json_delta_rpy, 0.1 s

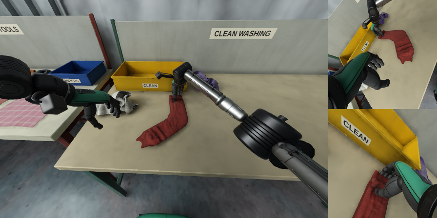R 712 -31 838, -6 0 -100, 100 3 -6, 46, tips 15 16 125, 21 77 126, 4 77 125, -13 78 122, -27 80 109. L 417 211 952, -1 0 -100, -83 55 0, 48, tips 15 -15 125, 21 -79 125, 4 -78 125, -13 -79 122, -27 -81 109. Base. Head 3 32. Camera 177 5 1234, 73 4 -68, 5 -100 -1

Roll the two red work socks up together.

{"right": {"position": {"x": -1.0, "y": -0.1, "z": 1.0}, "grip": 0.37, "index": {"index_x": -0.8, "index_y": -1.0, "index_z": 0.0}, "little": {"little_x": 0.0, "little_y": -1.0, "little_z": 0.0}}, "left": {"grip": 0.51}}
